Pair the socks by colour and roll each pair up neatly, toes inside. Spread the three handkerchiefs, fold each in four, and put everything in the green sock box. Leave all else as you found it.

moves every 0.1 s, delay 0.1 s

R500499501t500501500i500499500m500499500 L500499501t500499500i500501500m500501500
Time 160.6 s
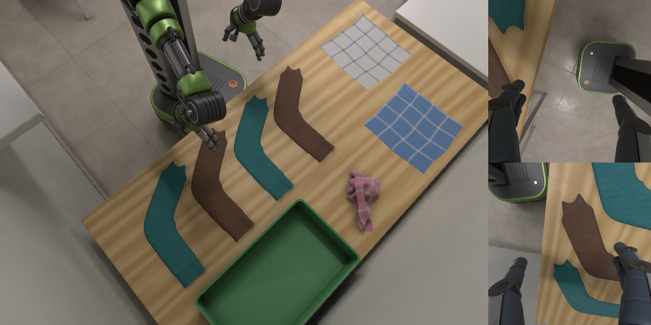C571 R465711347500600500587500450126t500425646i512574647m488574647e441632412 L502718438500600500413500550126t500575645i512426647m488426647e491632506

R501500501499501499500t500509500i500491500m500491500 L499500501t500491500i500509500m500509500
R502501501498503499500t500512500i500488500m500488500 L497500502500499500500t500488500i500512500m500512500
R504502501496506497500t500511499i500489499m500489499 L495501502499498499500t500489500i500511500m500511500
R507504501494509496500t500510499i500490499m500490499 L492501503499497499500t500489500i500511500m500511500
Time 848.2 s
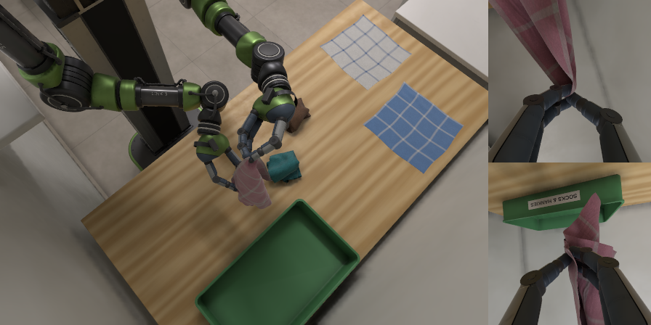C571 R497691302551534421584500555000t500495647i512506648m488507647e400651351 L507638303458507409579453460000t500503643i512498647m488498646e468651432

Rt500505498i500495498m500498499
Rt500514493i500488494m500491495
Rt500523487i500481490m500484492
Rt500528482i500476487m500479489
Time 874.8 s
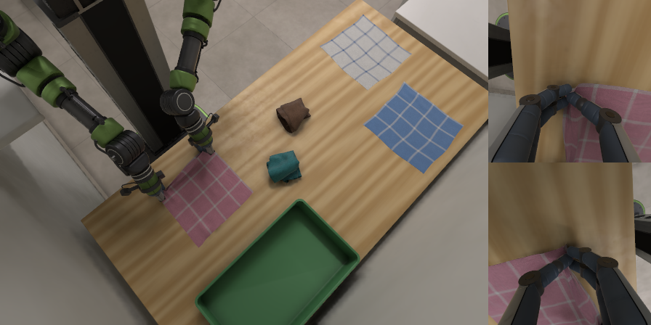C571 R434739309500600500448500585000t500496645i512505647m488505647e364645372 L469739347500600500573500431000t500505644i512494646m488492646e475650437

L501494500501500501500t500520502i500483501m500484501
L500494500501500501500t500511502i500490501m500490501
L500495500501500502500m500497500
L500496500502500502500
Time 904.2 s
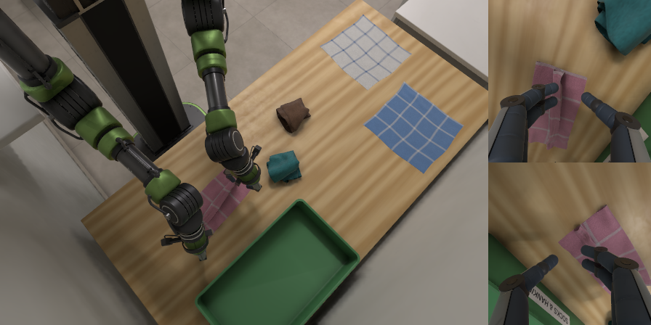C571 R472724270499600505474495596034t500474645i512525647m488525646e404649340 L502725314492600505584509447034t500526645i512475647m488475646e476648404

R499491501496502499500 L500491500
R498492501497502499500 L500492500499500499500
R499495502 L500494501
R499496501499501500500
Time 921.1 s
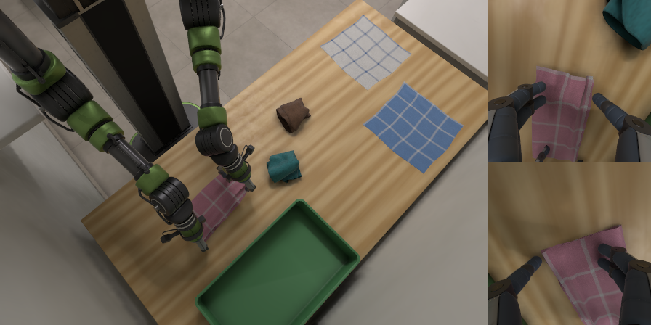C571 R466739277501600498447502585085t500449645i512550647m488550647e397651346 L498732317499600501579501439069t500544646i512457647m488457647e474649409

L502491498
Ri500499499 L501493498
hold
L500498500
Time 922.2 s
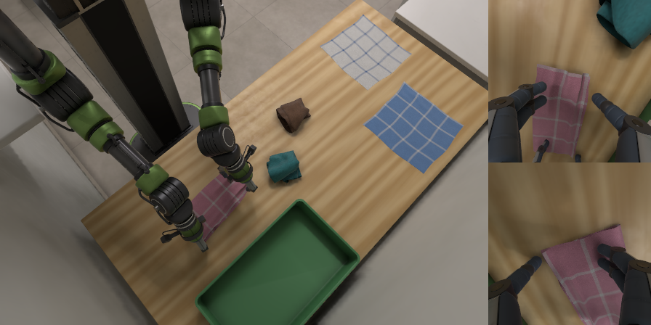C571 R466739277501600498447502585084t500449645i512549647m488550646e397651346 L499729316498600502579503439065t500541646i512459647m488459647e475649408

L502501498t500488500i500512500m500512500
L502502498501499502500t500488500i500512500m500512500
L503502498501499502500t500487500i500512500m500512500
L503502498501499502500t500487500i500512500m500512500
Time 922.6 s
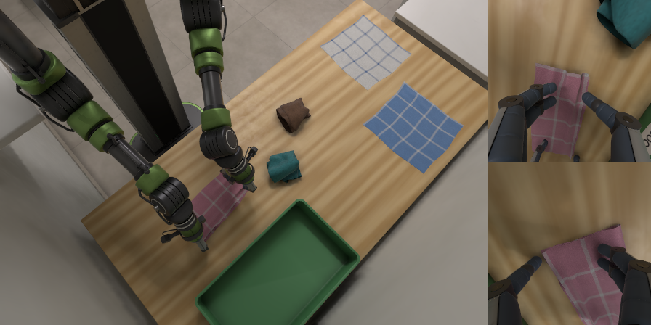C571 R466739276501600498447502585084t500449645i512550647m488550647e397651346 L499730315495600503580506440030t500523646i512476647m488476647e475649406

L503503498502499502500t500489500i500512500m500512500
L502503498502500502500t500494500i500506500m500506500
L503503499502500502500t500496500i500506500m500506500
Rm500501500 L503503499501500502500t500495498i500504499m500504499
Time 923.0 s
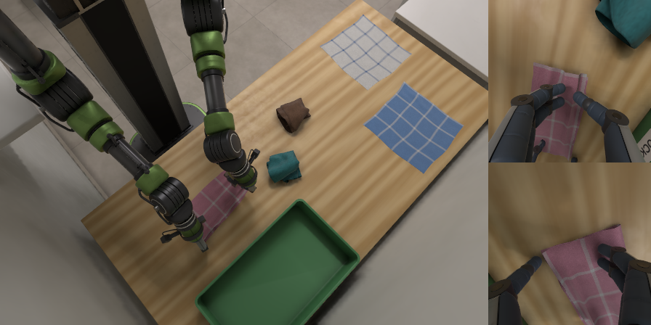C571 R466739276501600499447502585084t500449645i512550647m488550647e397651346 L500731314493600506580509440010t500513646i512486647m488487647e476648403

L503503499501500502500t500499500i500503500m500503500
Rm500500499 L503504499501500502500m500501500
L503505499501500502500
L502505499501500502500
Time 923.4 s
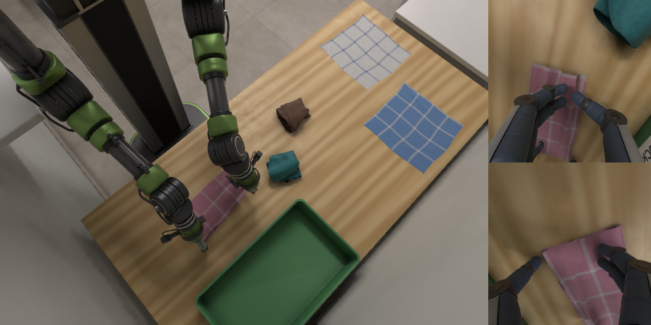C571 R466739276501600498447502585084t500449645i512550647m488550646e397651346 L501732314491599507580512440006t500512646i512489647m488489647e477648401

L502505499502500502500
L502505499502500502500
L502506500502500502500
L501506500
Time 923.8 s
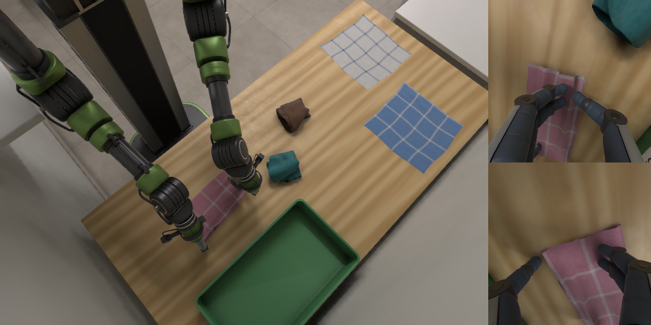C571 R466739276501600498447502585084t500449645i512550646m488550646e397651346 L502734313488599509579515441006t500512646i512489647m488489647e478647398

L500506500
Rm500500501 L500506501
L500506501
L500506501
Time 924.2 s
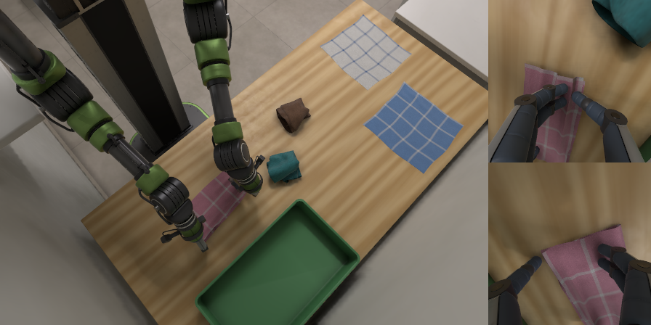C571 R466739276501600498447502585084t500449645i512550646m488550646e397651346 L502736313487599510579516441006t500512646i512489647m488489647e479646396

L500505500
L500505501
L500503501
L500502501
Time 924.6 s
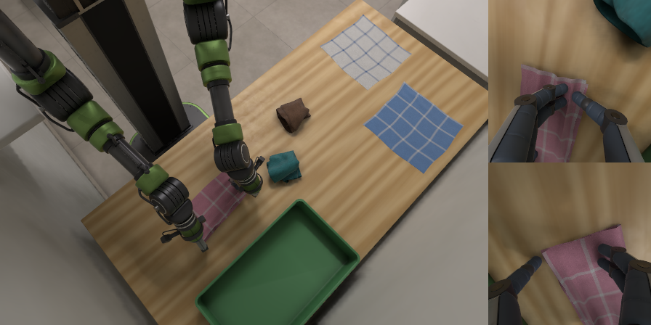C571 R466739276501600498447502585084t500449645i512550647m488550647e397651346 L503738313487599510579516441005t500512646i512489647m488489647e479646395

hold
hold
Lt500501500
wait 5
L499500501499500500500t500511501i500492500m500492500
L498501503497500498500t500522500i500483500m500483500
L497501503496500496500t500533499i500478500m500478500
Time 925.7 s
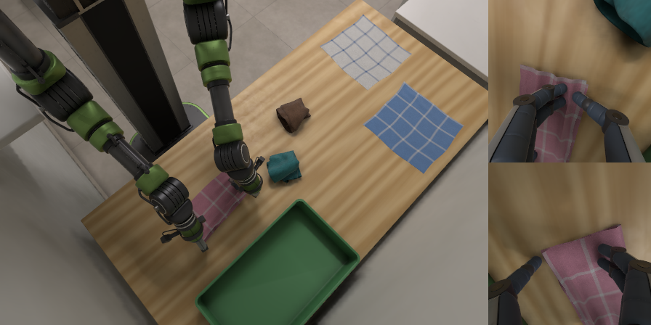C571 R466739277501600498447502585084t500449645i512550647m488550647e397651346 L502738313488599509579515441012t500515645i512486647m488485647e479646395

L496501504497500496500t500541497i500475500m500474500
L496501504498500497500t500545494i500472500m500472500
L496501504498500498500t500540493i500475500m500475500
L496500504499500498500t500528493m500484499
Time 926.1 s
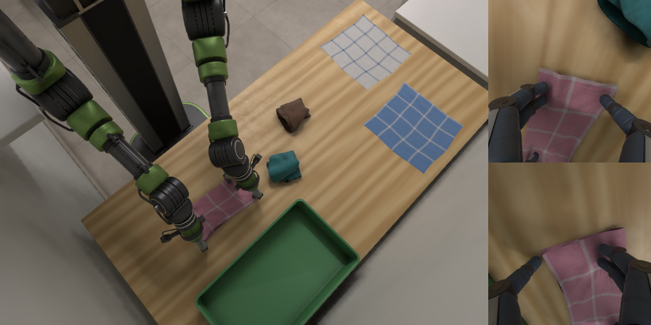C571 R466739277501600498447502585084t500449645i512550647m488550647e397651346 L501739314492600505580509440100t500568641i512451648m488450647e477647400

L496499504499500498500t500500502i500492499
L496499503t500485506
L496500503499500499500t500482507
Ri500499501 L496501503499500499500
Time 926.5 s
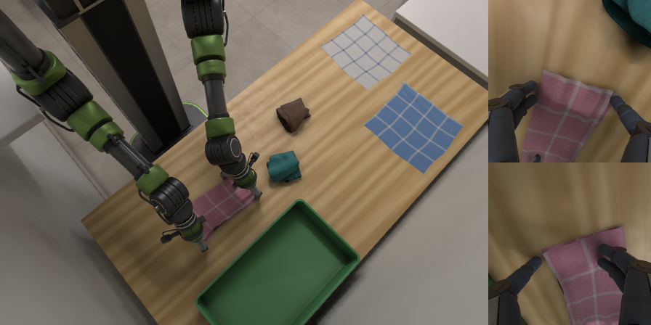C571 R466739277501600498447502585085t500449645i512551647m488550647e397651346 L500739315494600504580507440103t500564644i512443647m488443646e476648401

L496502504499500499500
L496502504t500496501
Ri500499500 L496502504
Rm500500499 L496501504500500500500t500496501
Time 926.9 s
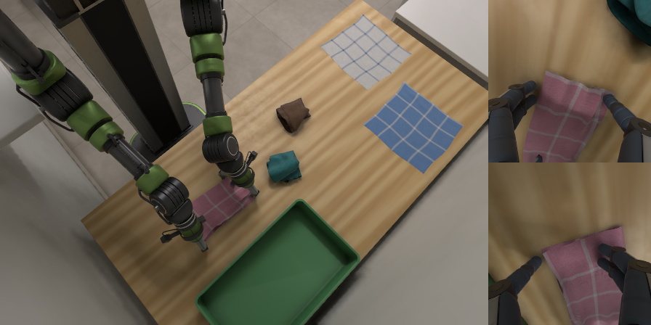C571 R466739277501600498447502585084t500449645i512550647m488550647e397651346 L499739315495600503580505440100t500560645i512443647m488443646e476648403

L496501504500500500500
L496501504t500496501
L496501504500500500500
L496501504
